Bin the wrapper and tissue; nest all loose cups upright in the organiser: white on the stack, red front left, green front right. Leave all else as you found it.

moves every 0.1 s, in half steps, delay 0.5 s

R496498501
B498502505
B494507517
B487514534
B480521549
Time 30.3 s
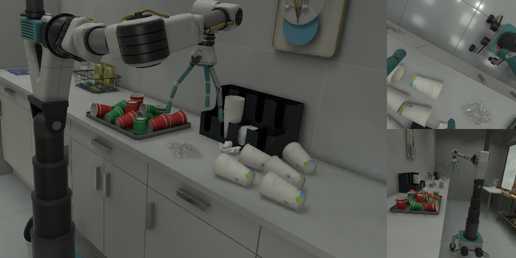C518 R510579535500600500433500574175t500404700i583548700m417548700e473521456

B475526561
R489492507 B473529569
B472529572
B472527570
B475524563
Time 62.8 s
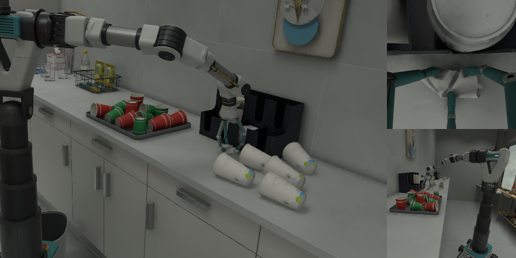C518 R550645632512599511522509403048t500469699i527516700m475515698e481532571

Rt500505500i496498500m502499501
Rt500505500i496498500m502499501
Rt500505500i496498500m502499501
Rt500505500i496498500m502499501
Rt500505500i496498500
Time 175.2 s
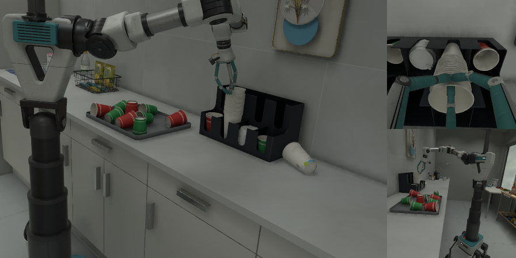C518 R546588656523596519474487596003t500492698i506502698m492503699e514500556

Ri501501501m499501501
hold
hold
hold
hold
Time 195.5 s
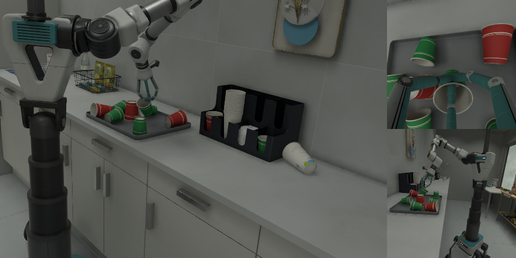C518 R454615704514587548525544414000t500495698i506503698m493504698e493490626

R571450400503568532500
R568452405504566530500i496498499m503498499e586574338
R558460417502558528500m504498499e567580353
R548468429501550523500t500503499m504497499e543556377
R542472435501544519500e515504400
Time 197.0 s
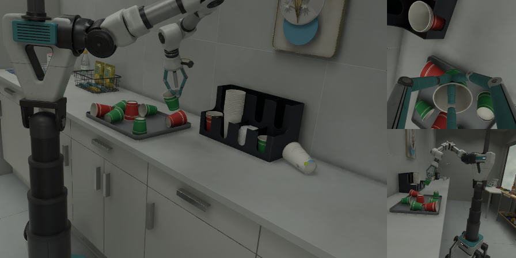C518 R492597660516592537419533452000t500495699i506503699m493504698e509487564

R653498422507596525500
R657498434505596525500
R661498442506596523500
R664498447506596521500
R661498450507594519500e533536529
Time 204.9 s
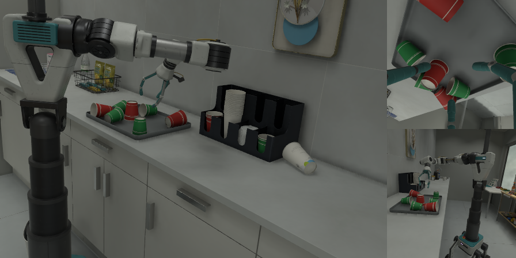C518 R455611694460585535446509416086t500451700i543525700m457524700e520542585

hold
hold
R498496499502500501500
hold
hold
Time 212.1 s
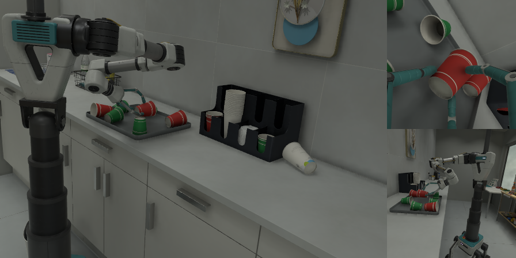C518 R444627698563551559578460452060t500463700i531517699m468519700e481554649

R497508497t500501500m500499500e494494505
Rt500499500m499500500
Rt500498500i501501500m499501500
Rt500497500i502501500m498501500
R498496499t500497500i503502500m498501500
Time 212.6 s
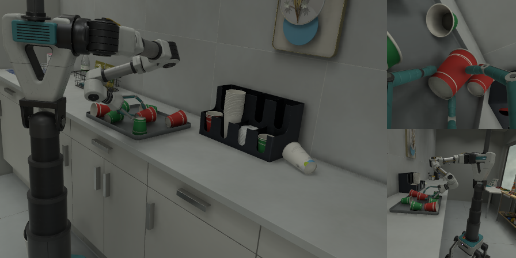C518 R444635698564549559576457452060t500463700i531517699m468519700e474552654

Rt500495500i506503500m495503500
Rt500490500i510506501m491505500
Rt500492500
Rm495502500
hold
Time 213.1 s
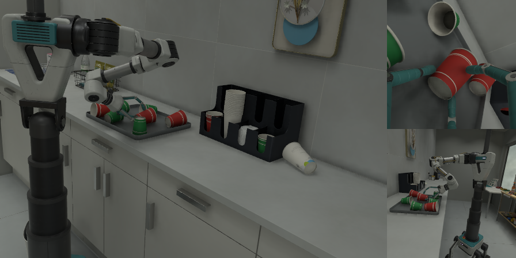C518 R444636698564550559577457452064t500461700i532518699m467520700e473551655

hold
hold
hold
hold
hold
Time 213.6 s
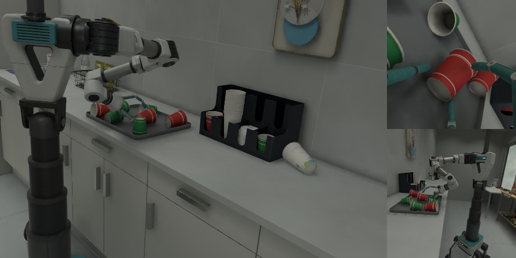C518 R444635698564550559577457452085t500451700i542524700m458525700e473551655

hold
hold
R497492497
R497484497e496480505
R495468494e490460512
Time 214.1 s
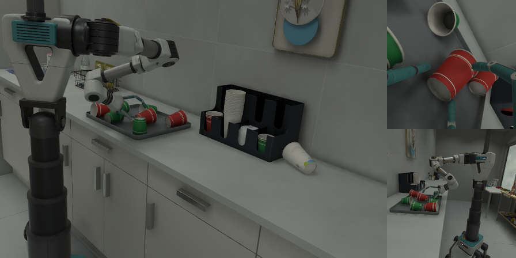C518 R444635698564550559577457452085t500451700i542524700m457525700e473551655

R493454494e489442516
R493444494495500503500e498424512
R499440498491502508500t500503500i497499500m502499500e510416503
R505444504482502518500t500508500i493496500m507496500e546418480
R512452510473502527500t500512500i490494500m510494500e573426457
R519462514464502537500t500512500i489494500m510494500
R525468520460500544500t500512500i489494500m511494500
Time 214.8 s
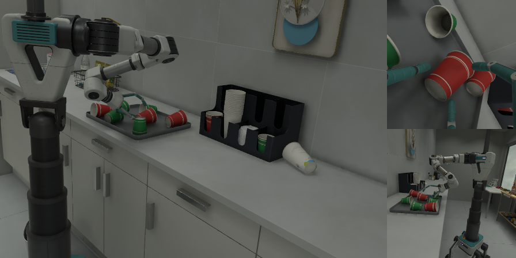C518 R444632698564549559577457452085t500451700i542524700m457525700e472546656

R527472523457500548500t500513500i489494500m511494500
R527474527456500550500t500512500i490494500m511494500
R527474527455500551500t500506500i495497500m505497500
R527476529455500551500t500503500i497498500m504497500
R529476529455500551500
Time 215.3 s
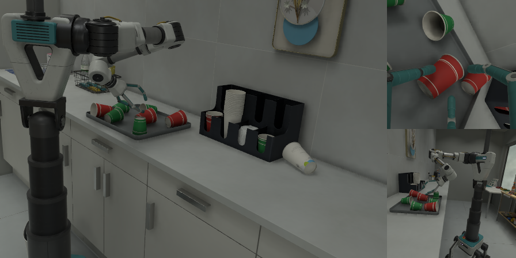C518 R445623698557565550582461457062t500463700i532519700m467519700e480531652

R529478529455500551500
R529480528455500551500
R529482528455500551500
R529482528455500551500
R527484527456500550500
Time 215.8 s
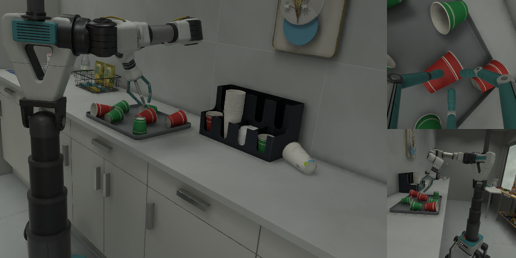C518 R449620702530592525592480466034t500478700i520512700m479512700e497526636

R524486524461500547500
R521488521467500540500
R516492515474500532500
R510494509481500521500
R503494503
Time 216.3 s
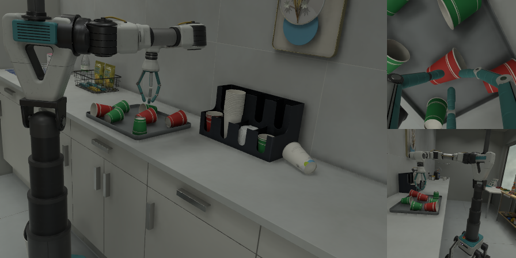C518 R453617706494600493595503468031t500478700i519511700m481511700e500531633

hold
hold
hold
R499498498500500500500
hold
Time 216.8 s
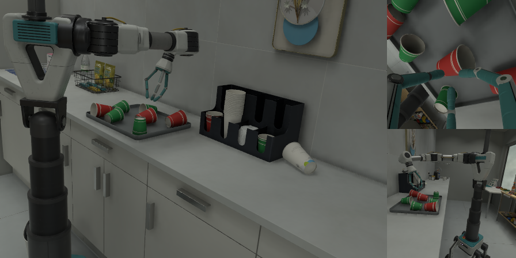C518 R456615709468590471591522465031t500478700i519511700m481511700e493538641

hold
hold
R497504497
R497514497500498500500
R495530494
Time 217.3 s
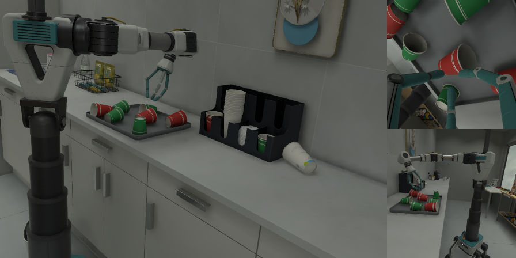C518 R456614709466589469591523465031t500478700i519511700m481511700e492538642

R495542494
R495548494
R493548494
R490542491
R489532488
R488520486
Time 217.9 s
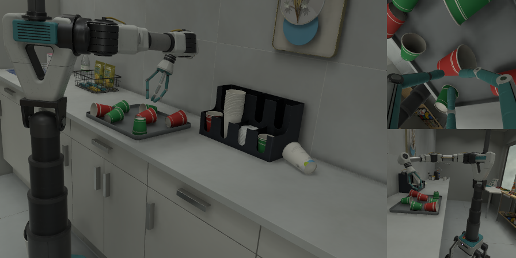C518 R456616709466589469591523466031t500478700i519511700m481511700e491539643

R489510486
hold
R493500494
R495498496
Rt500504500i497498500m503499500
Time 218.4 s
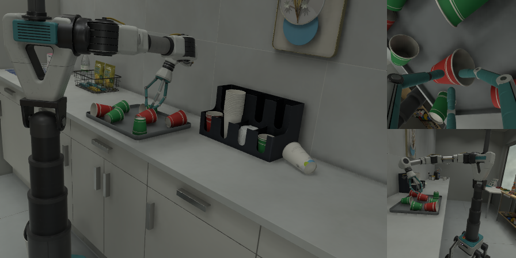C518 R455626708466589469591523466031t500478700i519511700m481511700e491544643

Rt500506500i495497500m505497500
Rt500506500i495497500m505497500
Rt500506500i495497500m505497500
Rt500506500i495497500m505497500
Rt500506500i495497500m505497500
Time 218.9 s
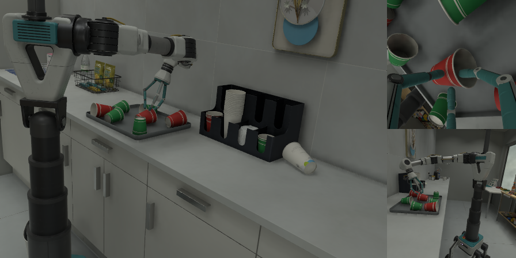C518 R454628707466589469591523466031t500478700i519511700m481511700e491544642

Rt500506500i495497500m505497500
Rt500506500i494497500m501500500
Rt500504498i494497497m505498498
Rt500506497i491495496m508496497
Rm508496497
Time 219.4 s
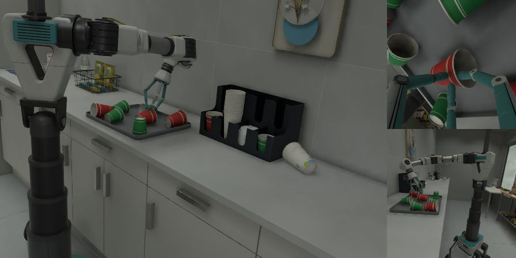C518 R454628707466589469591523466013t500488700i512507700m488507700e491544642

R493492494i492495496
R488486490
R480476482i492494496m505500498
R474468476t500503499i494495497m503501499
R467462469i495496498e520478483
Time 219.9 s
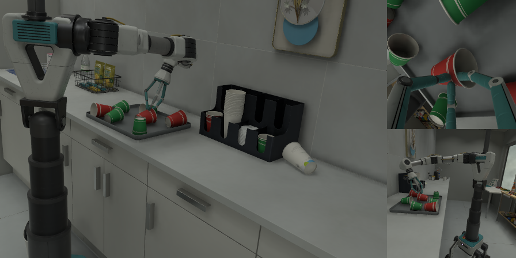C518 R454627707466589469591523466006t500493699i509506700m491505700e491544642

R466460467t500502499m503499499
R471450472
R479438479t500502499
R487436488i497498499
R493444494
